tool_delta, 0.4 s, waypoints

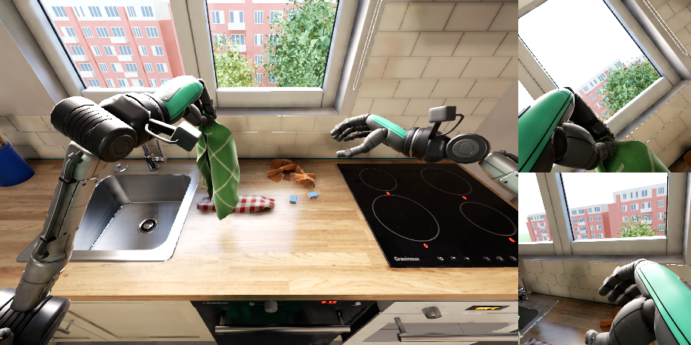R 198 250 422, -77 60 22, 0 -35 94, 47, tips 15 16 124, 21 78 125, 4 78 125, -13 78 122, -27 80 109. L -103 172 402, 24 71 66, -25 70 -67, 0, tips 12 -37 125, 17 -50 125, 4 -49 126, -12 -47 122, -28 -48 109. Base. Head 0 39. Camera 733, 0 63 77, 100 0 0

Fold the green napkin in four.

R500500500500500500501i500501500m500500500r500499501l500500500 L500500500t506473490i503515494m501508496r500500500l500500500 E501500
